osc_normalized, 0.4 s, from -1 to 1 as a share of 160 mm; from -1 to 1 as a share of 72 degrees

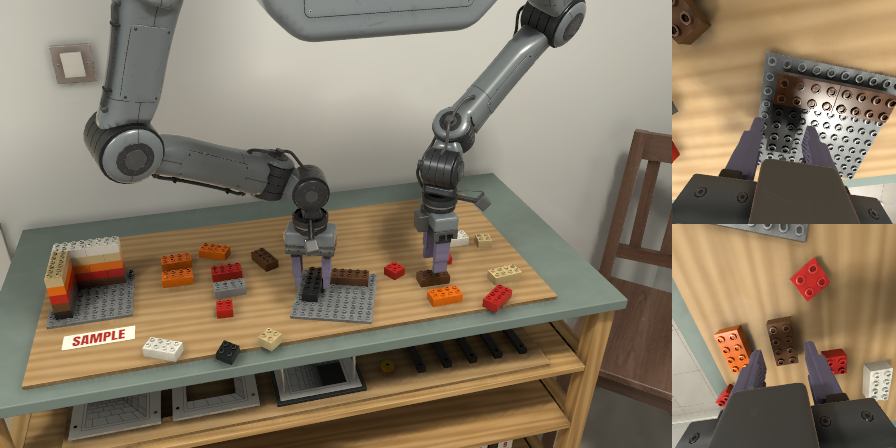R 138 -197 65, 0 0 -100, 100 -5 0, 47. L 162 58 48, 0 0 -100, -39 -92 0, 47. Base. Camera -861 287 787, 83 -23 -50, -27 -96 -1

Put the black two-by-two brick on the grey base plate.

[0.000, 0.000, 0.000, 0.000, 0.000, 0.000, 0.01, -0.157, 0.226, 0.098, -0.002, 0.000, -0.074, 0.01, 0.000, 0.000, 0.000]
